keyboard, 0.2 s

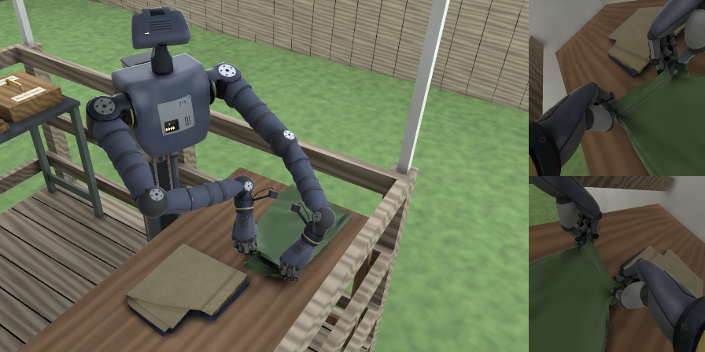R -15 1168 1178, 21 98 2, -15 5 -99, 0, tips 17 50 120, 23 58 126, 4 55 124, -13 53 121, -28 54 109. L 97 1172 1089, -6 99 12, 75 -3 66, 0, tips 15 -57 117, 23 -60 126, 3 -58 125, -13 -53 121, -28 -55 110. Base. Camera 1224, 1 59 81, 100 -2 0

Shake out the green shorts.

R> r16 thumb 1 1 -1 L> r16 w1 little 0 2 0
